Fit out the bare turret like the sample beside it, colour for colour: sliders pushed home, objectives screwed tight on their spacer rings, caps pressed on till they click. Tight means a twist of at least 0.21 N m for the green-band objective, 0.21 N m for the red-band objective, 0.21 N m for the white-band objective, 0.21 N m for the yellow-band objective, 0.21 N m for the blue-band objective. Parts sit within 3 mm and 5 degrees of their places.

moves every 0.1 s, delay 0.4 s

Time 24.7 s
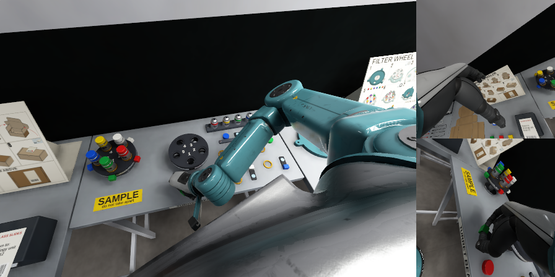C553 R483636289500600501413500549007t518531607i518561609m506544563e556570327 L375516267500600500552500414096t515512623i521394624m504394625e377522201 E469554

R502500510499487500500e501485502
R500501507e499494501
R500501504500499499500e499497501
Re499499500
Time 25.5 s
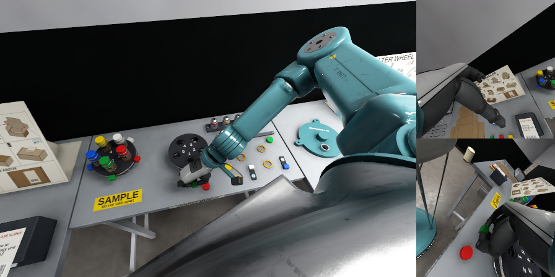C553 R491633294500600500402500479007t518531607i518561609m506545563e567547332 L375515267500600500552500415096t515512623i521394624m504394625e377522201 E469554

R500500501
R499500503501499501500
R498500505501498501500
R498500506
R498500505
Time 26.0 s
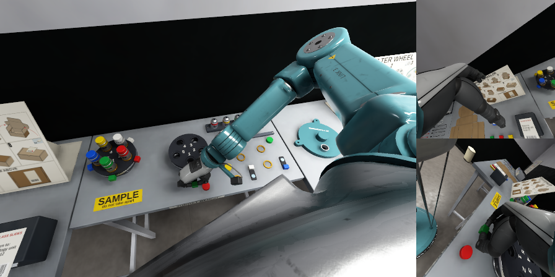C553 R491634294501600500402501479007t518531607i518561609m506545563e566547332 L375516267500600500552500415096t515512623i521394624m504394625e377522201 E469554

R498500505
R499500506
R499500506
R499499505
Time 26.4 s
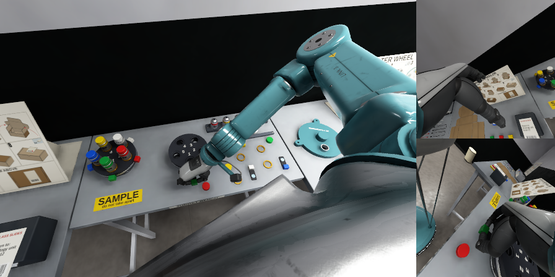C553 R490634296500600501403500477007t518531607i518561609m506545563e566546333 L375516267500600500552500415096t515512623i521394624m504394625e377522201 E469554

R499500505
R499500506
R498500506
R498500506
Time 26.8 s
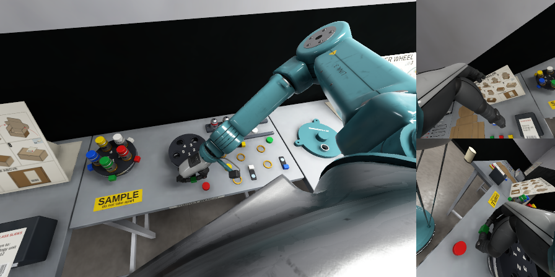C553 R490634299500600501403500477007t518531607i518561609m506545563e565544333 L375516267500600500552500415096t515512623i521394624m504394625e377522201 E469554

R499500506
R499500505
R499500505t499508496
R499500506
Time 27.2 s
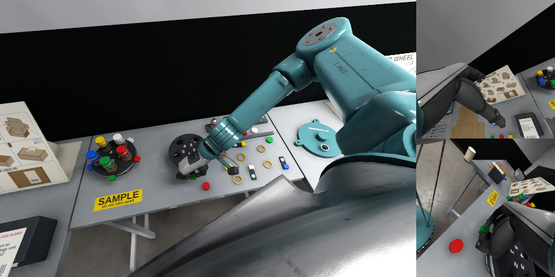C553 R489634301500600501403500477007t518531607i518561609m506545563e565543333 L375516267500600500552500414096t515512623i521394624m504394625e377522201 E469554

R499500506
R499500505
R499500505
R499500506i502488493
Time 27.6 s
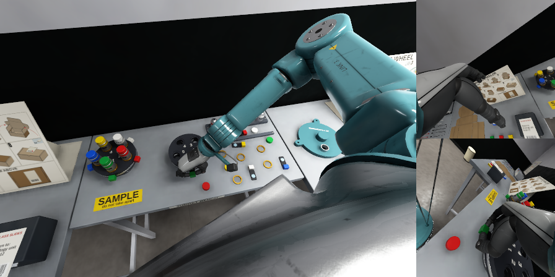C553 R489634304500600501403500477007t518531607i518561609m506545563e564542333 L375516267500600500552500414096t515512623i521394624m504394625e377522201 E469554

R498500506
R498500504
R499500502
hold
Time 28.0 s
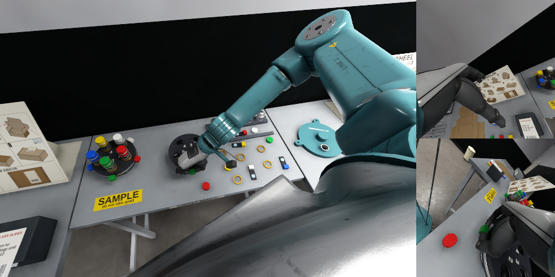C553 R488634306500600501403500477007t518531607i518561609m506545563e563540333 L375516267500600500552500415096t515512623i521394624m504394625e377522201 E469554

R500500502
R500500500
hold
hold
hold
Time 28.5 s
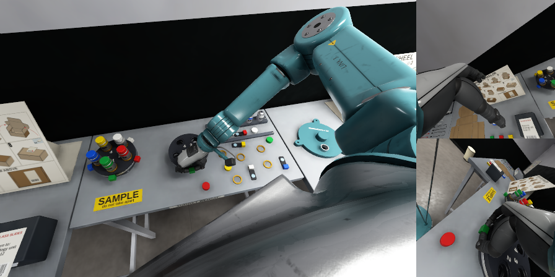C553 R488634307500600501403500477007t518531607i518561609m506545563e562539334 L375516267500600500552500415096t515512623i521394624m504394625e377522201 E469554

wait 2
Rt499507497
R500499501t499504498i501494497
Rt500500499i500499500
R500498500t500499500i500501500
R500497500t500498500i500502500
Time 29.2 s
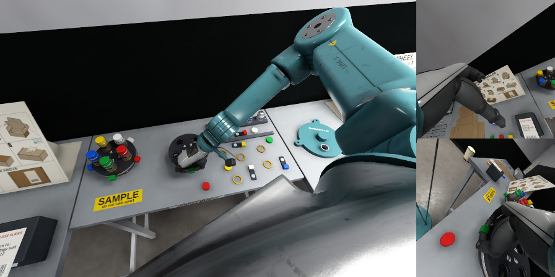C553 R488634307500600501403500477007t518531607i518561609m506545563e562539334 L375516267500600500552500415096t515512623i521394624m504394625e377522201 E469554

R500492500t500497500i500502499
R503487500t500496500i500503499
R515485502500501500500t499493501i499508499m500499505e521487497
R530487505t499496500m500498507e537492492
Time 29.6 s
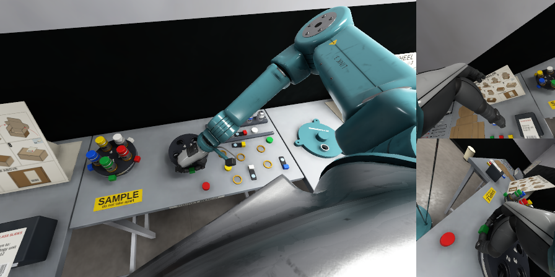C553 R488633307500600501403500477009t518530607i518562609m506545563e562539334 L375516267500600500552500415096t515512623i521394624m504394625e377522201 E469554

R541494507500502500500t499498499m500498508e550497487
R547501508500502500500i500501500m500500506e552501482
R549506508500502500500m500501504e551502478
R549508507499503500500m500501503e553508472
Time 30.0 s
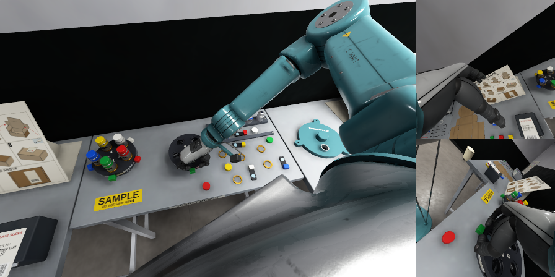C553 R492628308499600501402500478017t517524607i517568608m506544565e566535333 L375516267500600500552500415096t515512623i521394624m504394625e377522201 E469554

R548510508499503499500e554513465
R548512508500502499500e548517461
R547514508500502499500e541515460
R545515507
